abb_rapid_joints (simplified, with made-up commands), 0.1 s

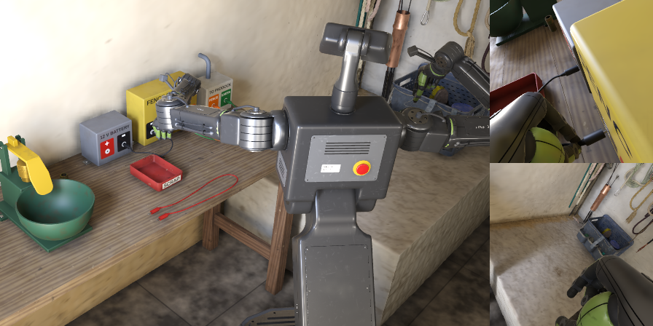R joints 108 96 -72 133 87 -89 58, 341 -361 321, 5 16 -99, 95 -31 0, 15, tips 15 26 124, 15 69 125, 6 43 74, -10 40 66, -21 39 60. L joints 71 44 -79 63 56 -101 158, 544 450 51, 29 6 -96, 69 -70 17, 0, tips 13 -41 123, 17 -50 125, 6 -44 65, -10 -40 58, -21 -40 52. Torso joints 394. Base. Camera -1332 509 1181, 82 -16 -55, -14 -99 8
T_ROB_R: MoveAbsJ [107.5,96.0,-71.8,133.3,87.4,-89.0,58.0], v10, fine, tool0;
T_ROB_R: g_MoveTo 14.6;
T_ROB_R: Set_thumb [15.0,26.1,124.4];
T_ROB_R: Set_index [15.2,68.6,125.2];
T_ROB_R: Set_middle [5.8,42.9,73.7];
T_ROB_R: Set_ring [-9.9,40.0,66.0];
T_ROB_R: Set_little [-21.5,38.8,59.7];
T_ROB_L: MoveAbsJ [71.2,44.3,-79.3,63.0,56.0,-101.3,158.0], v10, fine, tool0;
T_ROB_L: g_MoveTo 0.0;
T_ROB_L: Set_thumb [13.3,-41.4,122.8];
T_ROB_L: Set_index [16.8,-50.2,125.2];
T_ROB_L: Set_middle [6.3,-43.8,64.9];
T_ROB_L: Set_ring [-9.7,-40.4,57.7];
T_ROB_L: Set_little [-21.3,-40.3,52.2];
Set_torso [393.6];
Set_base [0.0,0.0,0.0];

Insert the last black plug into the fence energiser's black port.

T_ROB_R: MoveAbsJ [107.5,95.9,-71.8,133.3,87.3,-89.0,58.0], v10, fine, tool0;
T_ROB_R: g_MoveTo 14.5;
T_ROB_R: Set_thumb [14.9,25.7,124.4];
T_ROB_R: Set_index [14.8,68.2,125.2];
T_ROB_R: Set_middle [5.7,43.1,74.1];
T_ROB_R: Set_ring [-9.9,40.1,66.3];
T_ROB_R: Set_little [-20.9,38.6,59.4];
T_ROB_L: MoveAbsJ [71.7,43.1,-79.3,60.0,55.6,-100.5,156.6], v150, fine, tool0;
T_ROB_L: Set_thumb [19.0,-69.6,108.5];
T_ROB_L: Set_index [23.8,-18.2,106.2];
T_ROB_L: Set_middle [6.3,-44.8,62.9];
T_ROB_L: Set_ring [-9.7,-41.2,56.6];
T_ROB_L: Set_little [-21.2,-40.8,51.7];
